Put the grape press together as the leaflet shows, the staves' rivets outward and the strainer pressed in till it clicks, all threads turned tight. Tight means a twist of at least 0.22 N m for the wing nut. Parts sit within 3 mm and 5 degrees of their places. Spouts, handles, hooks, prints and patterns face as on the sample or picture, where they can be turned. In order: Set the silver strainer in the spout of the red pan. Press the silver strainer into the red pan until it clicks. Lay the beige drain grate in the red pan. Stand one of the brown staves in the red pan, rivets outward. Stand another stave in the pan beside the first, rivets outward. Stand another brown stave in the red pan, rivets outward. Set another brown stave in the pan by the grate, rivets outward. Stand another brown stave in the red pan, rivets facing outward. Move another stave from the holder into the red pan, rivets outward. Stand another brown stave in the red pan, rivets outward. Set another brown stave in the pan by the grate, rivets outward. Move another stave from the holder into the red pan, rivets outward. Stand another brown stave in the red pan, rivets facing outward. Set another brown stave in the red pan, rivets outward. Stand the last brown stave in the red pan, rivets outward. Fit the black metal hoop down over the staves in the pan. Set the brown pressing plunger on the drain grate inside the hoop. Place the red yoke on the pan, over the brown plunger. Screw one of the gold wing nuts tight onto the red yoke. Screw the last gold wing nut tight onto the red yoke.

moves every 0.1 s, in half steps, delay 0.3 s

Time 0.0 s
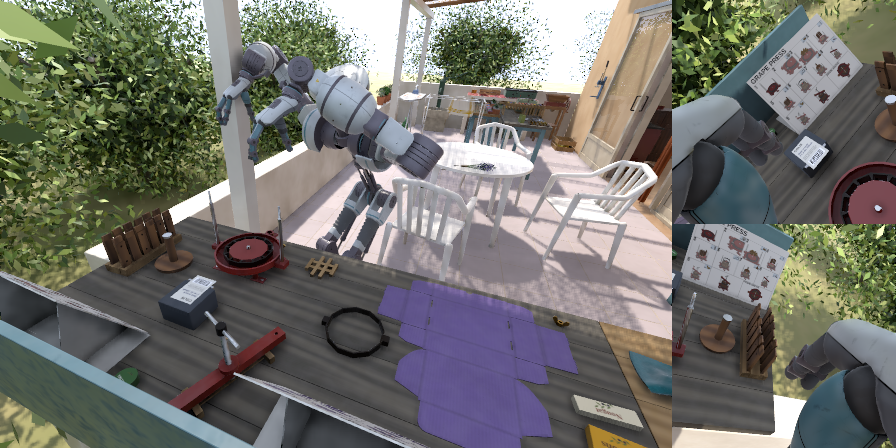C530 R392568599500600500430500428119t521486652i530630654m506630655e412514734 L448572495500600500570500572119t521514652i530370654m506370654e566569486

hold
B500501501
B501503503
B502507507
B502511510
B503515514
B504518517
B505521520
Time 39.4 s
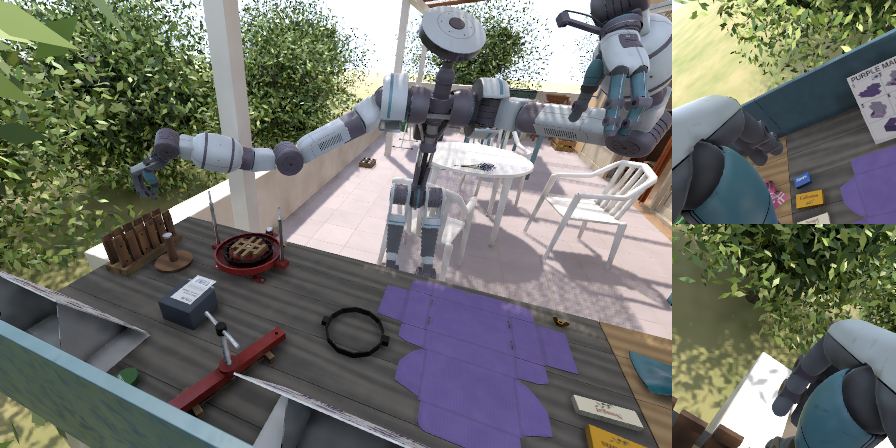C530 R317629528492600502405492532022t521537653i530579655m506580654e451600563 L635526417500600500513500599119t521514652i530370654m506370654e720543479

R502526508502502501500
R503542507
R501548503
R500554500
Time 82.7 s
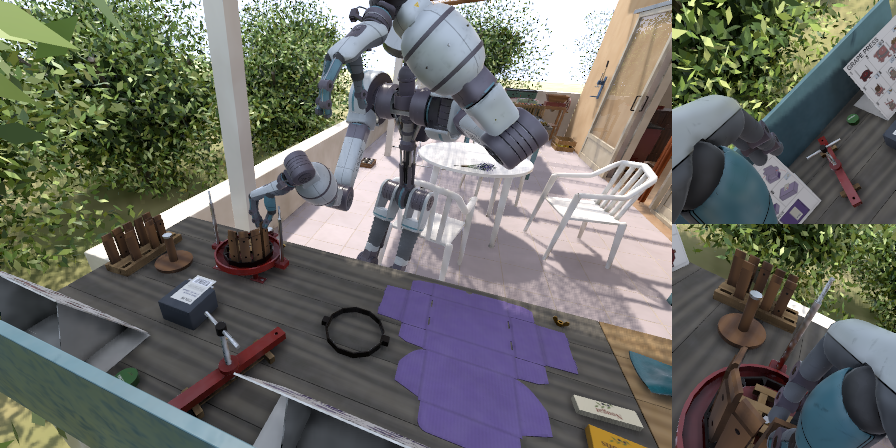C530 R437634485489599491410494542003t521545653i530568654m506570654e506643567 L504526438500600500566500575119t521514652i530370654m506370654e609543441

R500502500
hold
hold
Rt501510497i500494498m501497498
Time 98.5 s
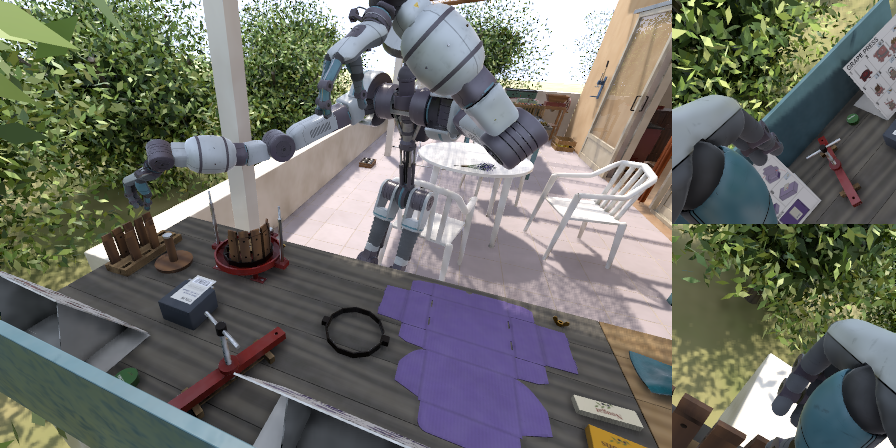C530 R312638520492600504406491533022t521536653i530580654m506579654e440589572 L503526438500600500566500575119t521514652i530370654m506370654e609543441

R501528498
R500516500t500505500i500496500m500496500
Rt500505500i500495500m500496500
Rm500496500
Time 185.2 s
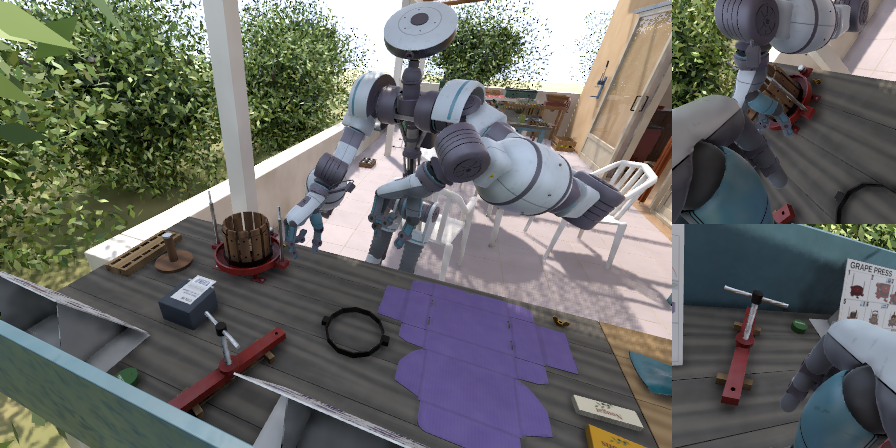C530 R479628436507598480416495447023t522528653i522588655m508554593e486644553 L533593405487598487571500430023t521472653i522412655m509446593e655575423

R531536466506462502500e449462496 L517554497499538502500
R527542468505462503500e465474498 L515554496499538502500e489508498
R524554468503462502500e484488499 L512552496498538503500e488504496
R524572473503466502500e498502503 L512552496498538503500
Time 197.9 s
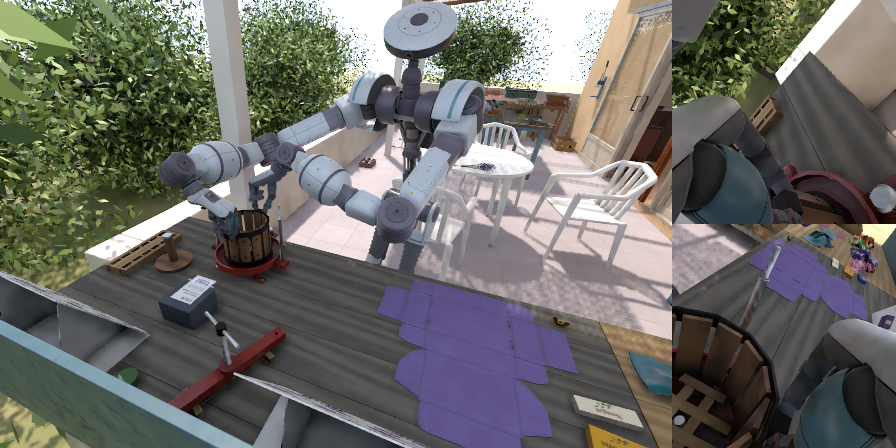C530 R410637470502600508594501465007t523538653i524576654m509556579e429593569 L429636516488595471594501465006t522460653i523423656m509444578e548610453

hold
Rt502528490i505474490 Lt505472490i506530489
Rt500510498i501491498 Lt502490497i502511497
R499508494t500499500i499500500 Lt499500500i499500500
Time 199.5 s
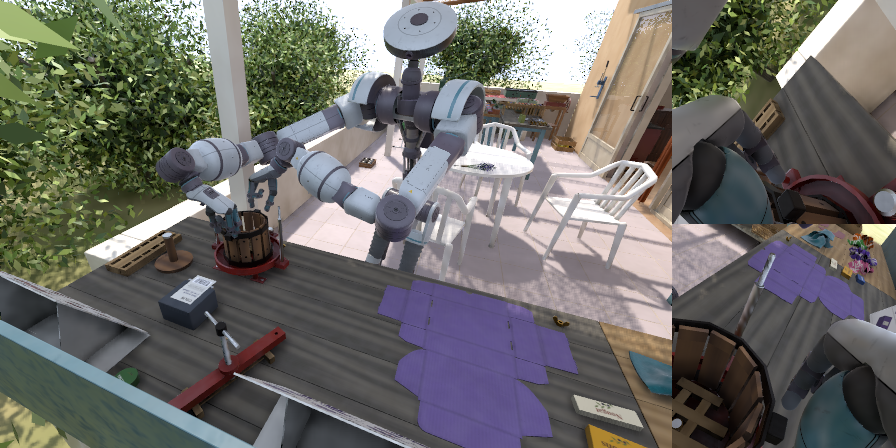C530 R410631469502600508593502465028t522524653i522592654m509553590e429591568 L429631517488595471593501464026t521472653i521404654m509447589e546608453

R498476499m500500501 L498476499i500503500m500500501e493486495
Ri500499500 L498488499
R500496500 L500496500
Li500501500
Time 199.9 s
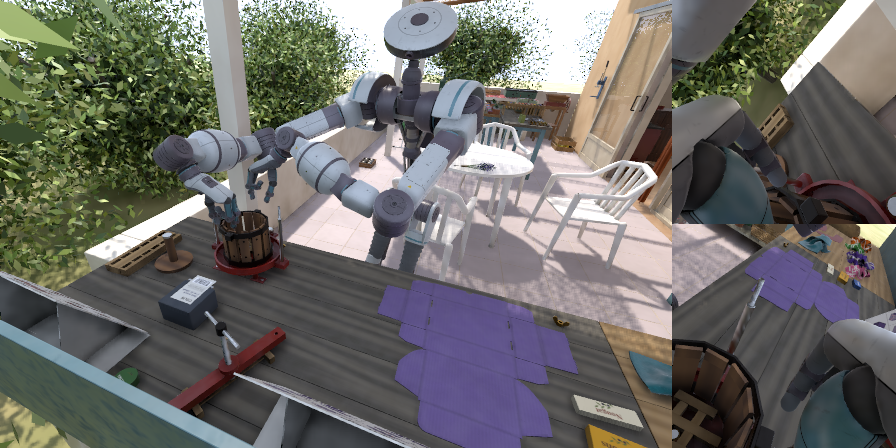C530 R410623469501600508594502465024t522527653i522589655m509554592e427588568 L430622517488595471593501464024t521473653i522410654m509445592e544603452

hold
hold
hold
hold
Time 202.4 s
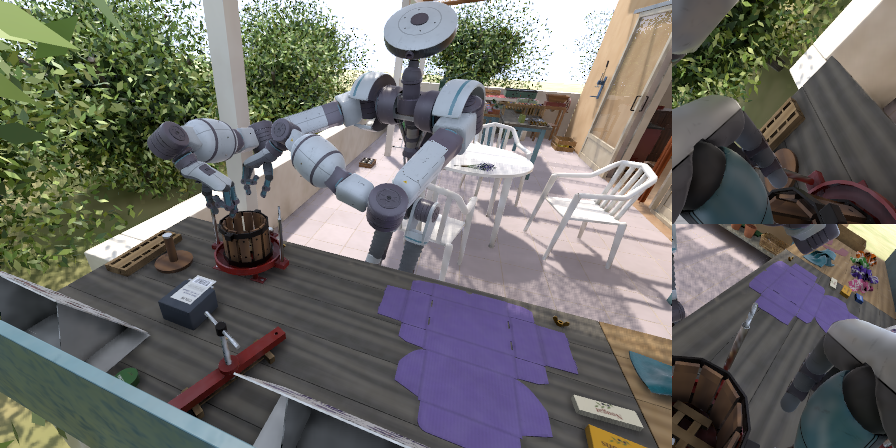C530 R411615468502600508596500470023t522527653i522589655m509554593e426581566 L427618516491595470596500471024t521473653i522411654m509446593e539600454

hold
hold
R500522500 L500520500
R502540501500498500500 L500538500
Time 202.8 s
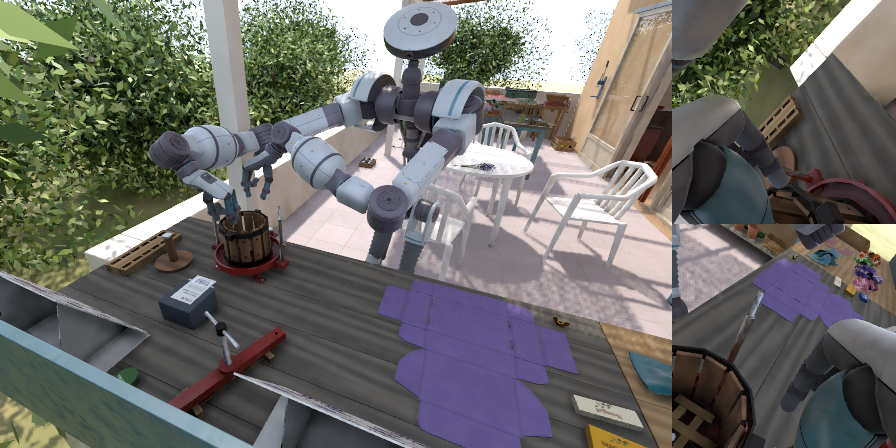C530 R411620468503600508596500471023t522527653i522589655m509554593e426583565 L426619515491595470596500472024t521473653i522411654m509446593e540601454

R501552503 L501550498
R500546500 L501546498
R498544499 L500546500
R503546499t500501500i500498500 L502546501
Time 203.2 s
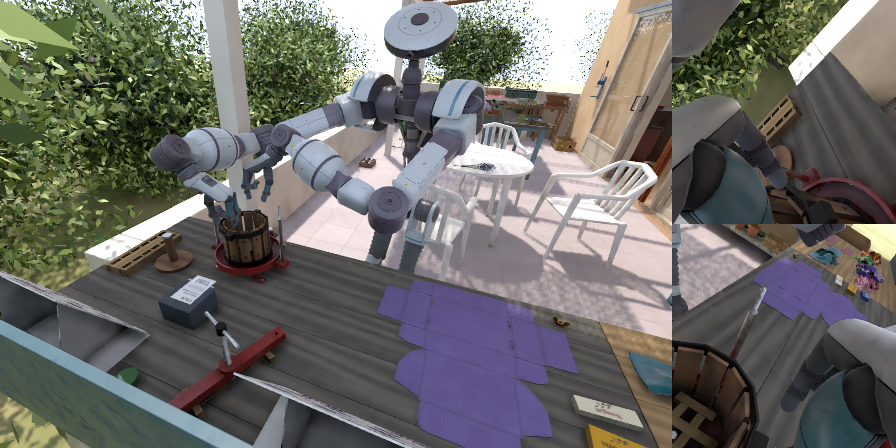C530 R411624468503600509596500472023t522527653i522589655m509554593e427585566 L427623516491595470596500472024t521473653i522411654m509446593e541603455

R500538500t500505500i501494500 L500536500t500496500i500504500
R500528500t500508500 L499528502t501493500i501508500e508508498
Rt500506500i501494500 L500516500i501507500
R500506500t500504500i501495500 Li500503500m500500499
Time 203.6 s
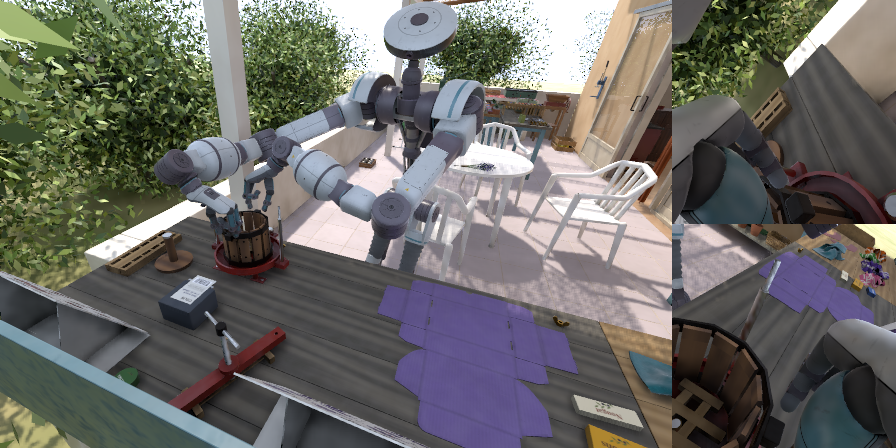C530 R411634468503600509596500472023t522527653i522588655m509554593e428589565 L427633515491595470596500472024t521473653i522411654m509446593e544608456

Rt499503500i500495500 Lt500502500m499500500
Rt499503500i500495500 Lt499499500i500502500
Rt500504500i500495500 Lt499497500i500504500
Rt500501500i500499500 Lt500496500
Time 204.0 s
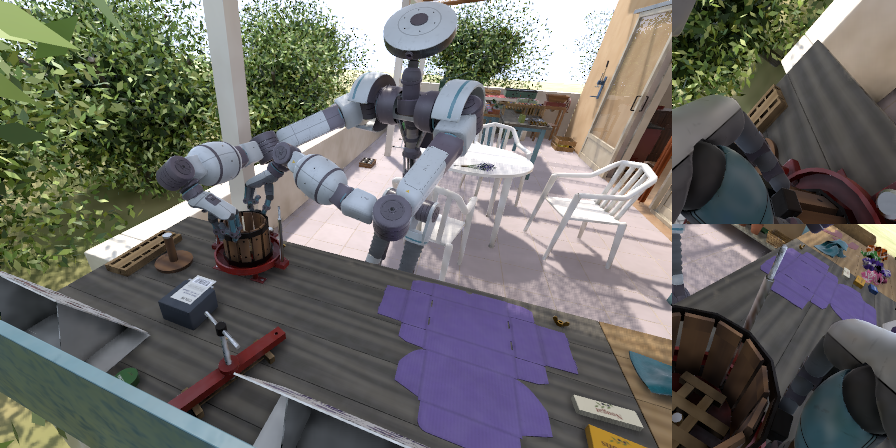C530 R411637468503600508596500472013t522534653i523581655m509554593e429590565 L427637515491595470596500472014t522466653i523418655m509446593e545609456

R499500502t501506498i501494498m500500499 Lt500496500i500504500
Rt501512497i502487496m500500496 Lt500497500i500499500
Rt502517495i503482494 Lt500501500i500501500
Rm500500496 L500500500t500495499i501507498m501500499
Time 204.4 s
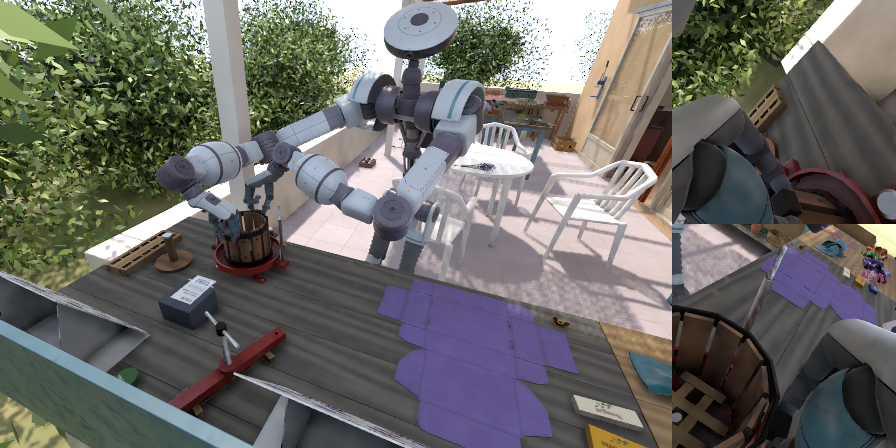C530 R411637468503600508596500472009t521536653i523578655m509554593e429590565 L427637515491595470596500472012t521465653i523420655m508446593e545609456

Rt502517495m500500496 Lt501489497i502515496m501501496
Rm500500496 Lt502483495i503517494
Rm500500496 Lt501484495i503516495m500500496
Rm500500496 Lt501483495m500500496
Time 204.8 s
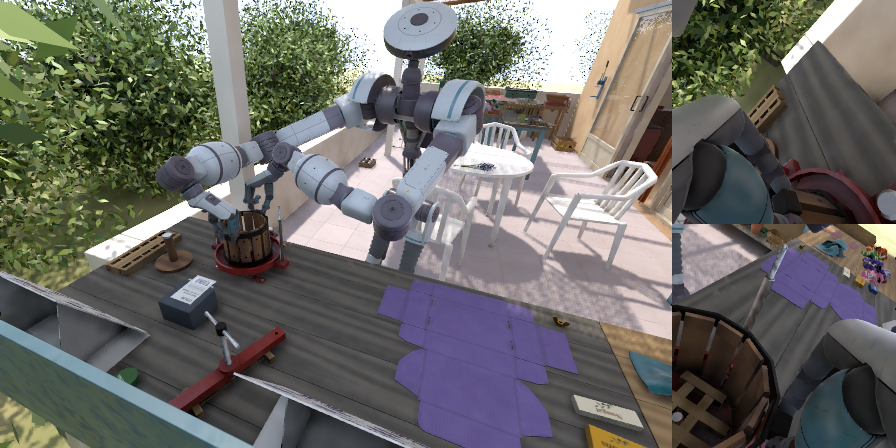C530 R411637468503600508596500472007t521538653i524576655m509554589e429590565 L427637516491595470596500472010t522463653i523421655m508446593e545609456

Lm500500496
Rm500500496 Lm500500496
Lm500500496
R500496500500502500500 L503496499500504500500
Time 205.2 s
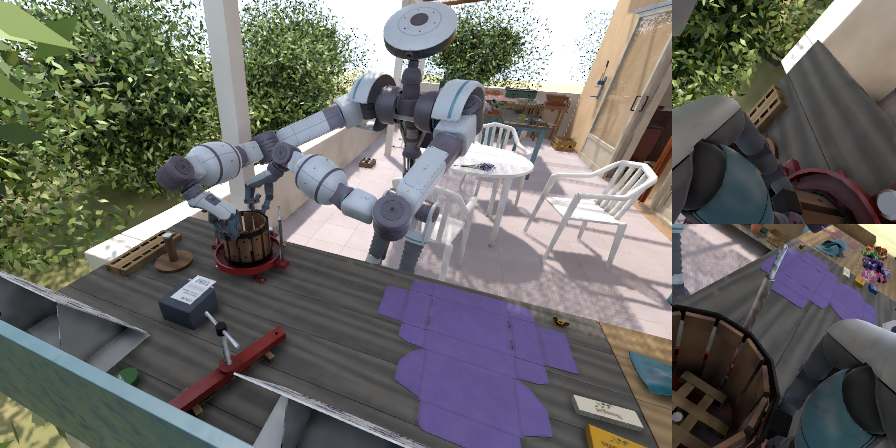C530 R411637468503600508596500472007t522538653i524576655m509555584e429590566 L427637515491595470596500472007t522462653i524423654m509446588e545609456

R499494502500504500500m500501498 L506494502500506500500i502516495m500500496
R495494507500510500500 L512494501500510500500
R496496509500512500500 L516496501500512500500
R495502507500508500500e493498517 L512502501500510500500m500499498
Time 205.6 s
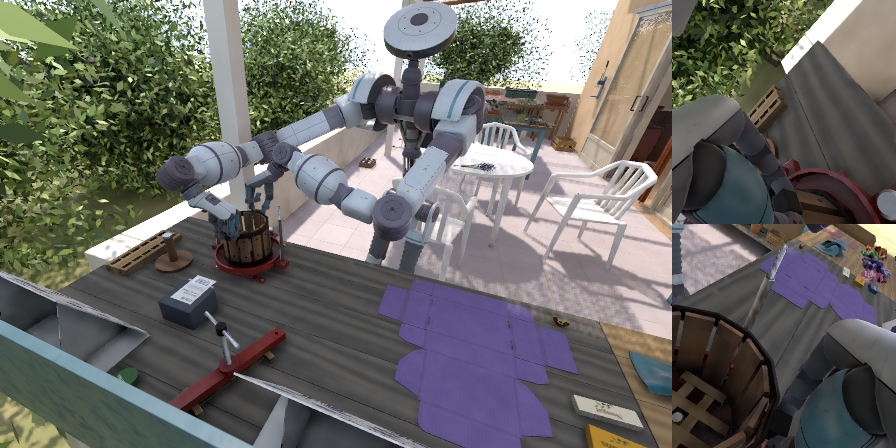C530 R411637468503600508596500471007t522538653i524576655m509555580e429590566 L427637515491595470596500471007t523462653i524423654m509446583e545609455

R499504502e497496508 L504504501
R500504500
L500500500
hold
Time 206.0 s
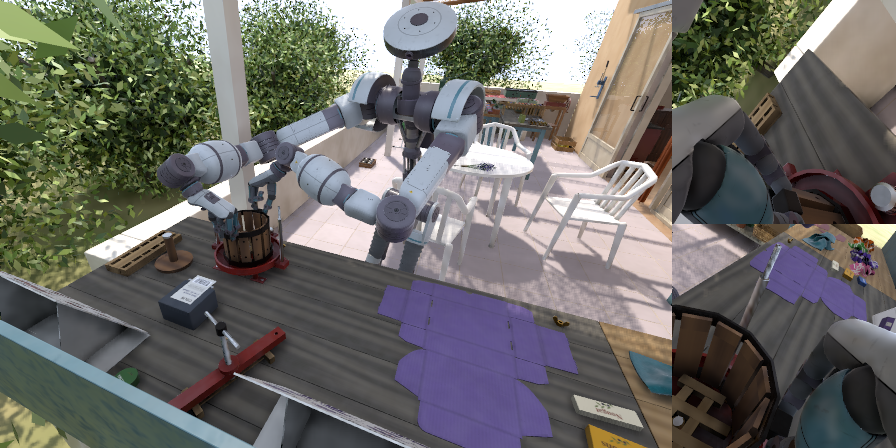C530 R410637470503600508594500465008t522538653i524576655m509556579e428590569 L429636516489595471593500464007t522462653i524423654m509446580e547609453

hold
hold
hold
Rt500509498i501491498 Lt500492498i501508498
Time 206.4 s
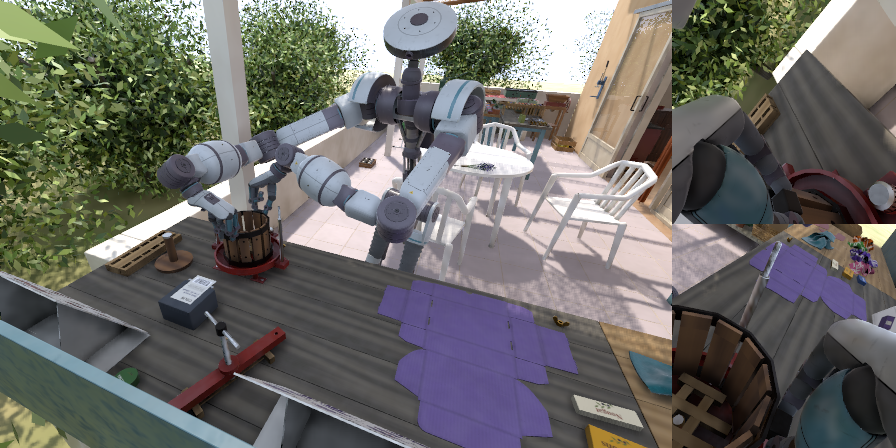C530 R410637470503600508594500465008t522538653i524576655m509556579e428590569 L429637516489595471593500464008t522462653i524423654m509445579e547609453

Rt500499500i500499500 Lt499500500i500501500
Ri500501500 Lt500501500i500499500
Rt500499500 Lt500501500
Ri500501500 Li500499500
Rt500499500 Lt500501500
Rt500495500i499505500m500500501 Lt500504500i499496500
Rt500494500i499507500m500500502 Lt500504500
Rt500496500m500499509 Lm500500502
Rt500499500i500502500m500500507 Li500498500m500501507
Rm500500507 Li500498500m500499509
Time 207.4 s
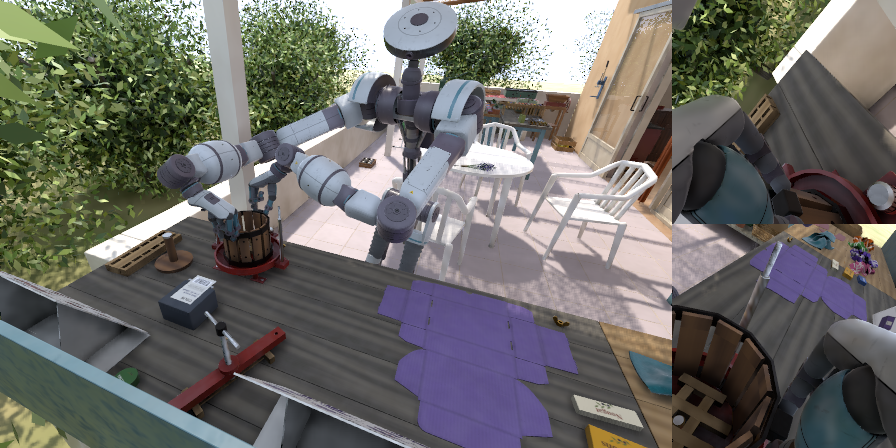C530 R410637470503600508594500465014t521533653i523581655m509556579e428590569 L429637516489595471593500464014t522466653i523419655m509445579e547609453

Lt500501500m500500507
R500496500t500497500i499503500m500500503 L500496500t499503500i499497500m500499505
R500488500m500500503 L500488500t499504500i499496500
R500474500 L500474500m499500503
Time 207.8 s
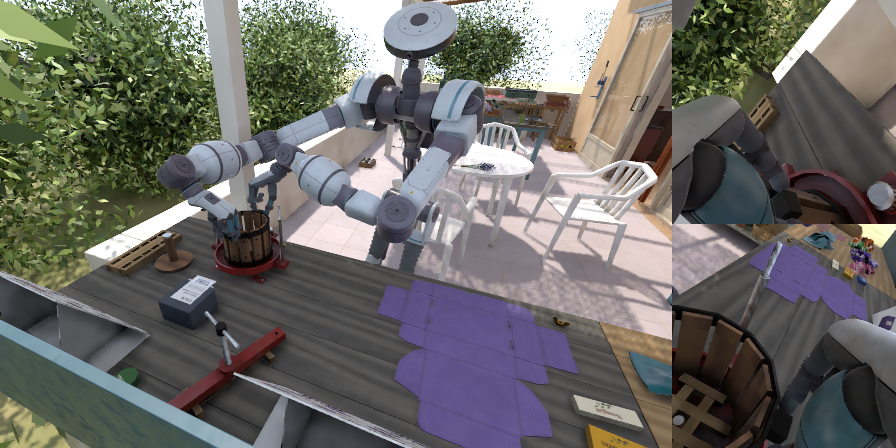C530 R410637470503600508594500465018t521531653i523585655m509555587e428590569 L429637516489595471593500464017t522468653i523416655m509445586e547609453

R500460500m499500502 L500460500
R499450502m499500502 L500450500m500500502
R499448502 L500448500m500500502
R500454500m500499502 L500454500
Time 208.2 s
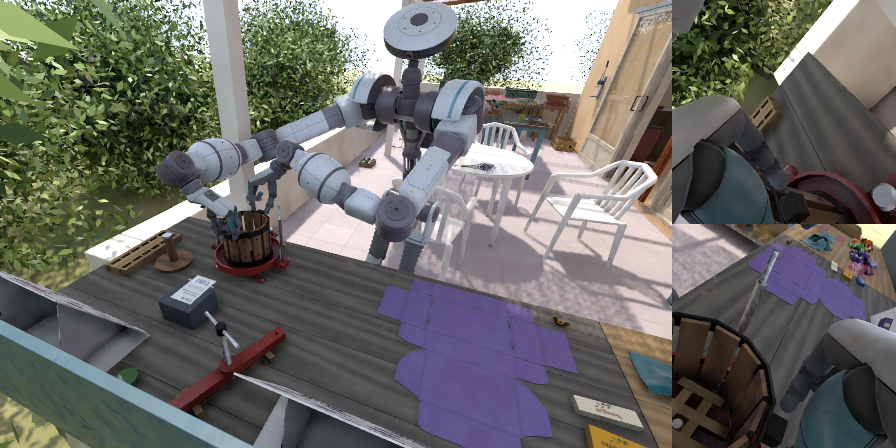C530 R410634470503600508594500465023t521528653i522588655m509555591e428589569 L429633516489595471593500464023t521472653i522412655m509445590e547608453

R501466498 L500466500m500501502
R500480500 L500480500
hold
hold
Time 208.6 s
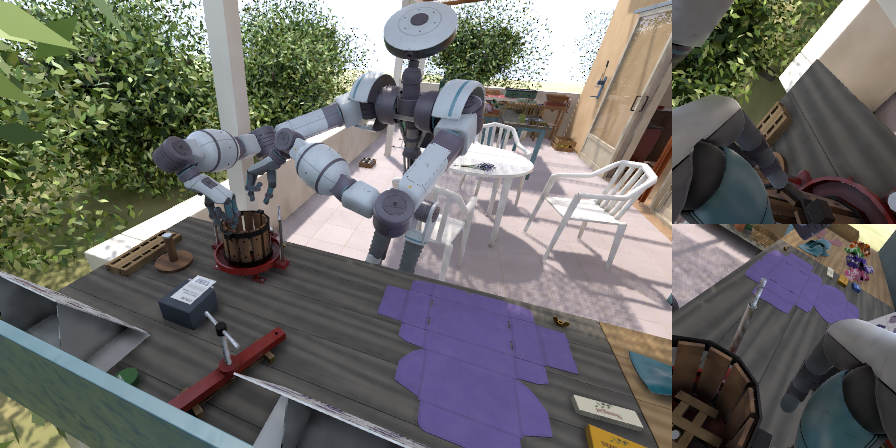C530 R410624470503600508594500465023t521528653i522588655m508555592e426586569 L429624516489595471593500464023t521472653i522412655m509445592e544603452

L500500500
hold
Rt500498500i500502500
Rt500490502i501512502m500502511
Rt500476502i500526501m498517540
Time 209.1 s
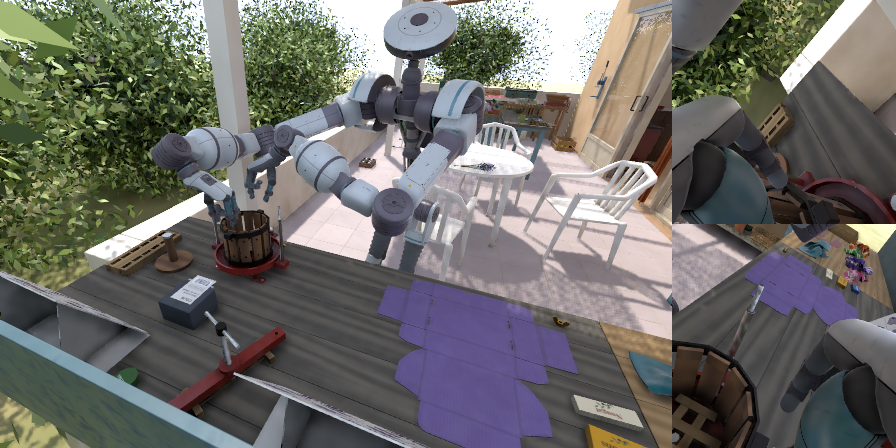C530 R410622470503600508594500465022t521528653i522588655m508554593e426585569 L429621516489595471593500464023t521472653i522412655m509446593e543602452

Rt501467500i503533499m497553557
Rt501469497i506526497m498570547
Rt500479496i507517497m500553521
Rt500490498m500527502
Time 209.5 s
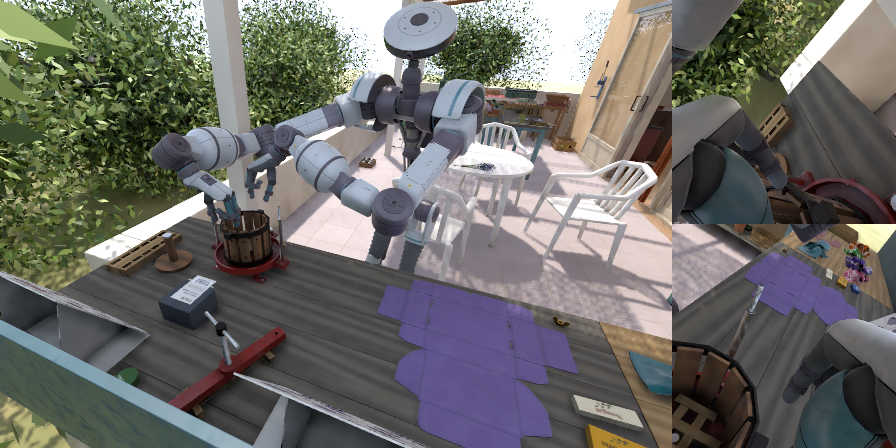C530 R410622470503600508594500465039t521518655i522601657m508556608e426585569 L429621516489595471593500464023t521472653i522412655m509446593e543602452

Rm500513500
hold
hold
R481500506500504500500t500503501i500497501m500492500 L517508500
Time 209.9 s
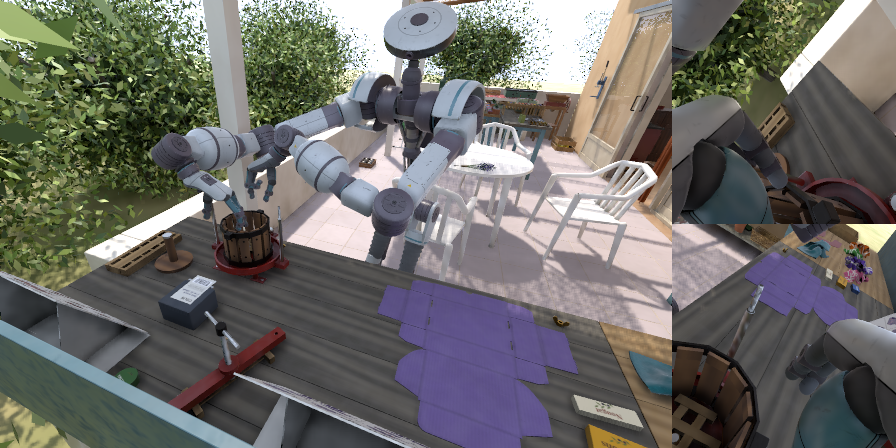C530 R410622470503600508594500465119t521486652i529630654m506623654e426585569 L429621516489595471593500464023t521472653i522412655m509446593e543602452

R460500512499508502500t500506501i500493501m500488500 L534516499503498502500
R439500518497518501500t500509501i500490501m500489500 L559528499505494506500e558534479
R428500523497530501500t500511501i500490500m500491500 L578536500508490513500e582550476
R423500527497538501500t500511500i500490500m500491500 L592544498514488519500
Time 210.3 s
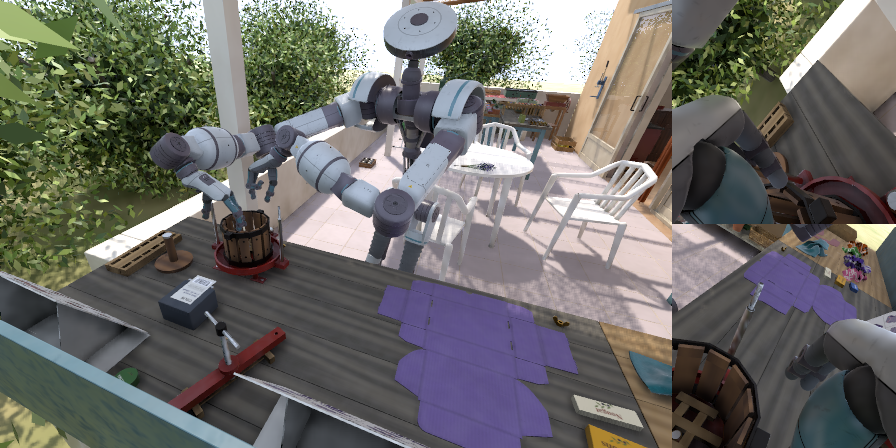C530 R409622470503600508593500464119t521487652i530629654m506629655e426585569 L431622516489595471593500464023t521472653i522411655m509446593e544603451

R426502526497540501500t500511500i500490500m500489500e488494543 L599550501517484524500
R427500525494540501500t500510500i500490500m500489500e488494543 L603550498516482526500
R426500526494540501500t500510500i500489500m500489500e490494542 L603550498515482527500
R426502526496538502500t500511500i500489500m500489500e492498540 L603552498515482527500
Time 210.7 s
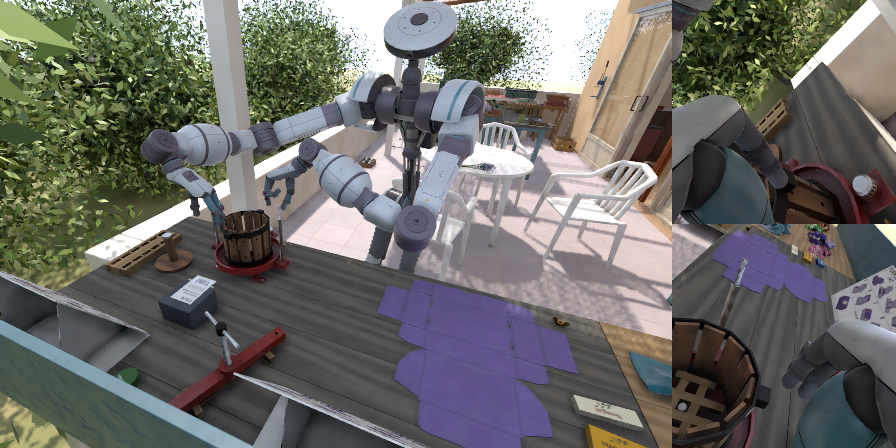C530 R393622475505600505583499444092t522501654i529614655m506613655e424583574 L448630516480595478595513472023t521472653i522411655m509446593e561613447

R426502526496538502500t500510500i501489500m500489500e491500538 L602554500515482527500
R427504525496538502500t500509500i501489500m500489500e494502537 L601552502512482528500
R430500524495538504500t500509500i500490500m500495500e496498534 L598548499510482528500
R435500523495536504500t500509500i500495500m500495500e497498532 L594548502510482528500e667524550
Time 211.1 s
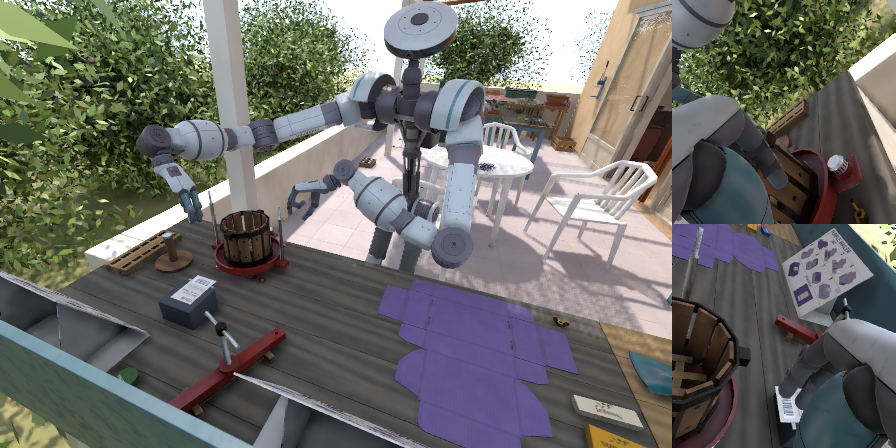C530 R379622480506600502566498425069t522512653i529603655m506601655e422582582 L466639516466593484594532485023t521472653i522411655m509446593e593630449

R438500523498534503500t500499500m500498500 L589548501509484526500
R440506520498532503500t500505499i500495499m500495499 L587548501507486525500
R443506516498530503500t500501500i500499500m500499500 L580544500505486525500
R447508517498528503500t500503500i500498500m500499500 L579544501505486525500e637498583
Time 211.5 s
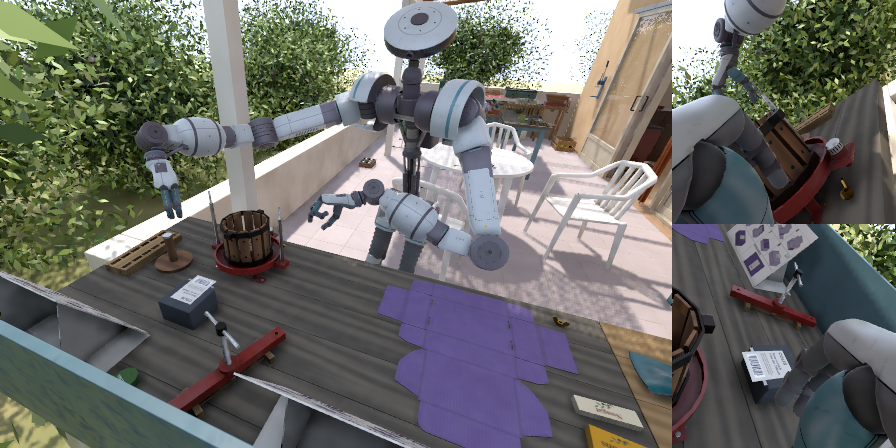C530 R363622485504600497541496409046t522524654i530591655m506591655e421581588 L488649517448584487585553502023t521472653i522411655m509446593e628639458

R458524515498522503500t500500501i500501500m500501500 L580544504505486521500e625486576
R470544511499514502500t500501500m500501500 L580544504503490517500e610478569
R485552504499506502500 L565536501500494510500e584476548
R494552501 L546528500501496506500e554480528
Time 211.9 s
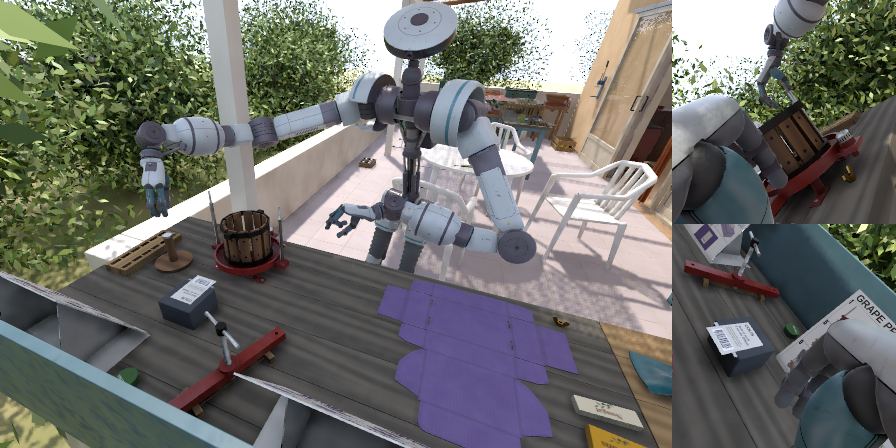C530 R351624489502600495520495402042t522525653i530589655m506588655e420581592 L504657517436575485574566513023t521472653i522411655m509446593e659640473

R499528497 L521514498
hold
L502504501
hold
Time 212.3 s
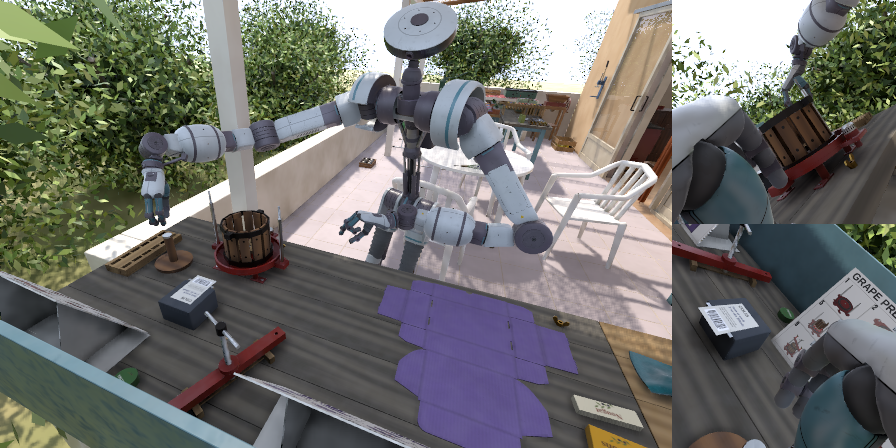C530 R348633490501600495516495401042t522526653i530589654m506589654e421585592 L516663517431571484569571517023t521472653i522411655m509446593e677635483

R499500502
R502512504
R505524503
R505536503
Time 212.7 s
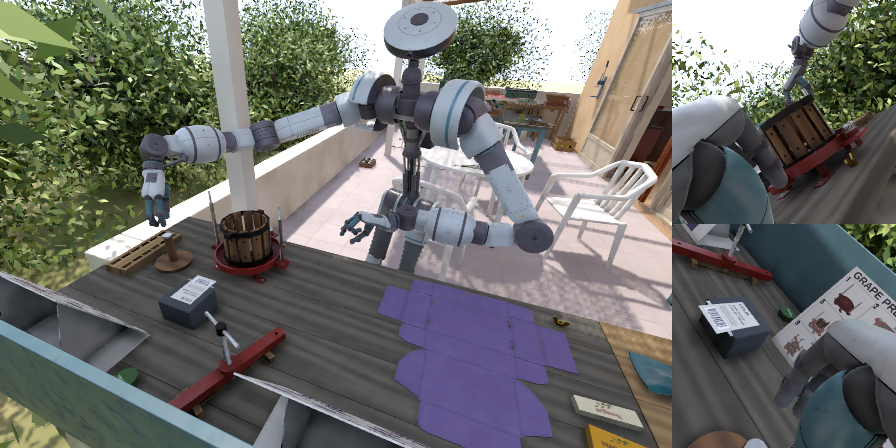C530 R348634490501600495516495401042t522526653i530589654m506589654e421585592 L517664517431571484569571517023t521472653i522411655m509446593e678635484

R502538501500502500500
R502544501
R500546500
R500544500
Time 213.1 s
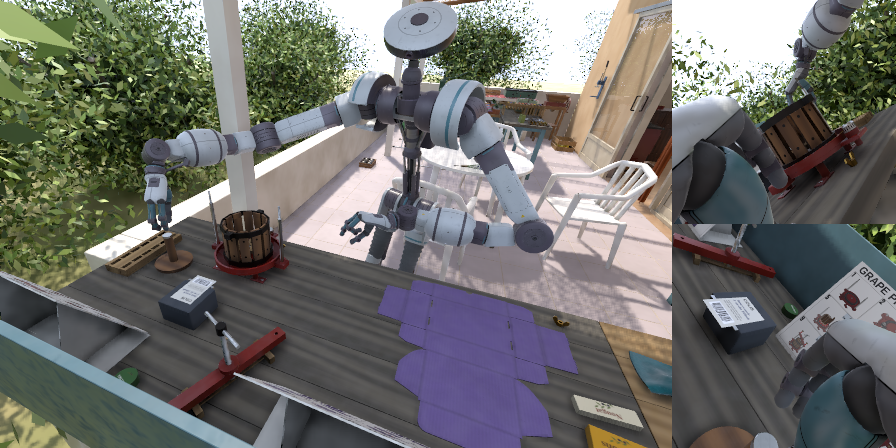C530 R349639490501600495516495401042t522526653i530589654m506589654e422587593 L517664517431571484569571517023t521472653i522411655m509446593e678635484

R500542500t500502500m500499500
R500538500t500505500i500496500m500495500
R500530500t500505500
R500516500t500505500i500496500m500495500
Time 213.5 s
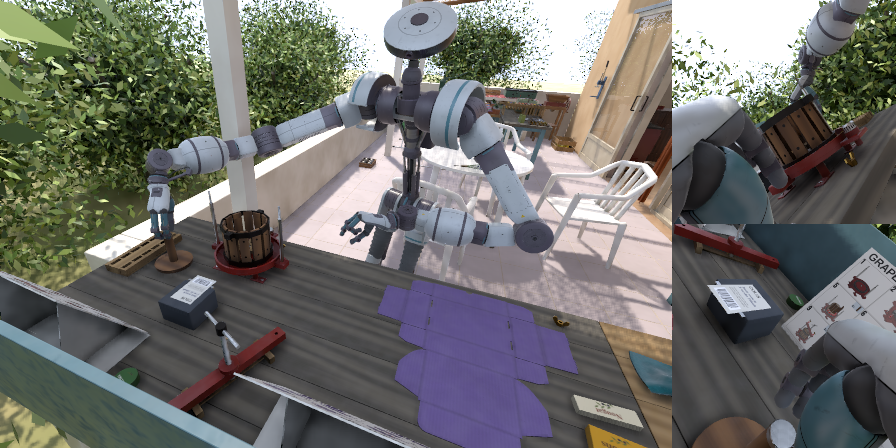C530 R349649490501600495516495401042t522526653i530589654m506589654e424591591 L517664517431571484569571517023t521472653i522411655m509446593e678635484

Rt500504500i500496500m500495500
Rt500504500i500496500m500495500
Rt499504500i500496500m500495500
Rt499504500i500496500m500499500
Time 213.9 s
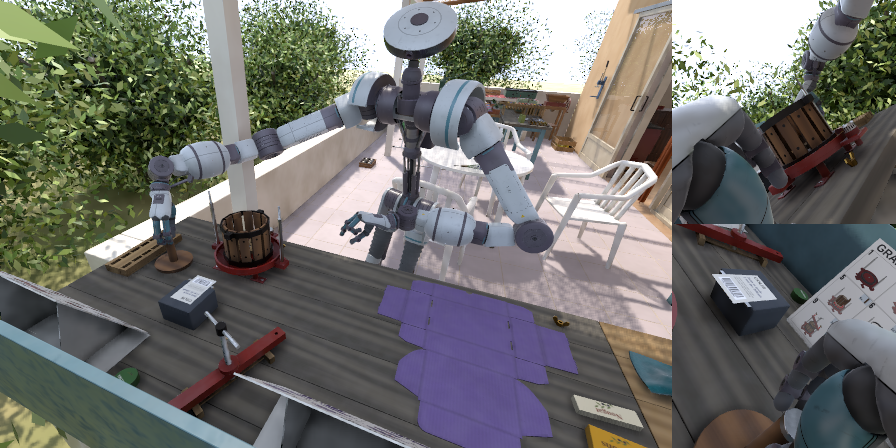C530 R349654490501600495516495401032t522532653i530585654m506584654e425593590 L517664517431571484569571517023t521472653i522411655m509446593e678635484

Rt500501500i500496500
Rt500499500i500496501m500501500
Ri500496500
Ri500495500
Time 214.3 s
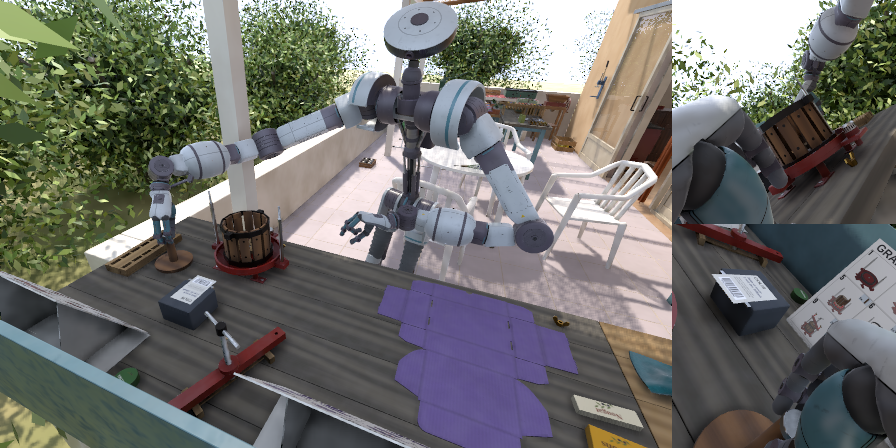C530 R349654490501600495516495401024t521535654i530580654m506581655e425593590 L517664517431571484569571517023t521472653i522411655m509446593e678635484

Rt500504499i500497499m500498499
Rt501510498i500494498m500496499
Rt501512498i500494498
Rt501511497i500493498
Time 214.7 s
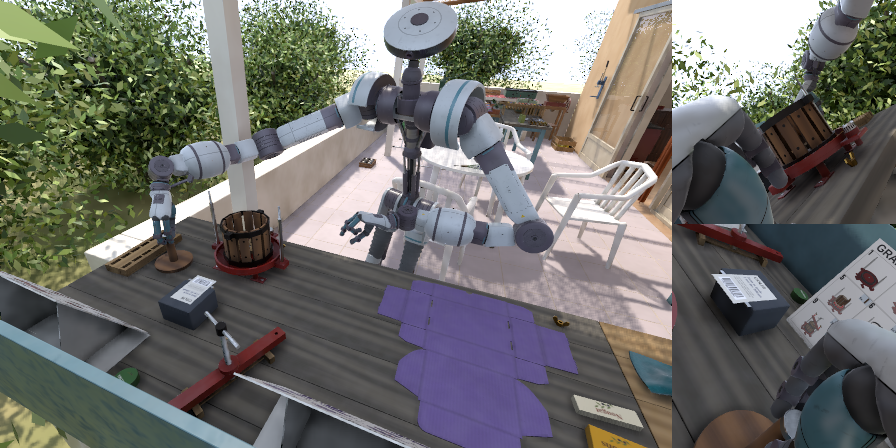C530 R349654490501600495516495401024t521534654i530576655m506581655e425593590 L517664517431571484569571517023t521472653i522411655m509446593e678635484

Rt501512497i499492498m500496499
R500498500t501514496i499491497m500495498
R500484500e494488505
R500464500t501514496i500491497m501494498
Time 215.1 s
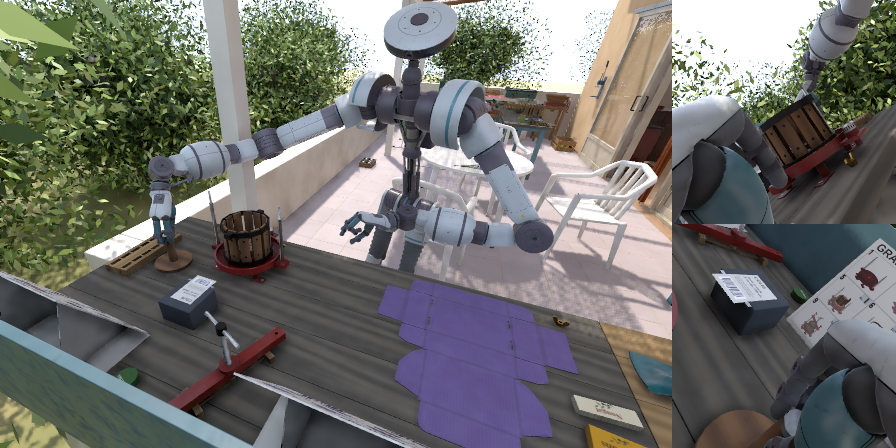C530 R349654491501600495516495401019t522537653i530574654m506580655e425593590 L517664517431571484569571517023t521472653i522411655m509446593e678635484

R498432499t501515496m501493498
R503414499t500514496
R505398496t501516496i499491497m500493497
R507392493t501518495i499490497m500492497
